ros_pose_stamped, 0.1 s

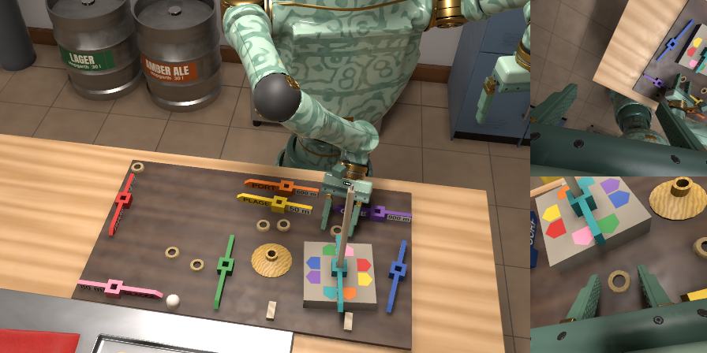R 458 -59 809, 65 -28 -71, -40 -92 0, 52. L 481 241 1153, 0 0 -100, 0 -100 0, 110. Base. Camera 1270 -294 1890, -67 6 -74, 9 100 -1
right_pose: {position: {x: 0.4585, y: -0.0594, z: 0.8086}, orientation: {x: 0.905, y: -0.189, z: 0.373, w: 0.079}}
right_gripper: {position: 0.0518}
left_pose: {position: {x: 0.4809, y: 0.2406, z: 1.1531}, orientation: {x: 1.000, y: 0.000, z: -0.002, w: 0.000}}
left_gripper: {position: 0.1100}
base: {forward: 0.0000, left: 0.0000, turn_left: 0.000}

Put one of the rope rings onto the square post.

right_pose: {position: {x: 0.4589, y: -0.0602, z: 0.8081}, orientation: {x: 0.905, y: -0.189, z: 0.373, w: 0.079}}
right_gripper: {position: 0.0228}
left_pose: {position: {x: 0.4809, y: 0.2404, z: 1.1530}, orientation: {x: 1.000, y: 0.000, z: -0.002, w: 0.000}}
base: {forward: -0.0001, left: 0.0000, turn_left: 0.000}
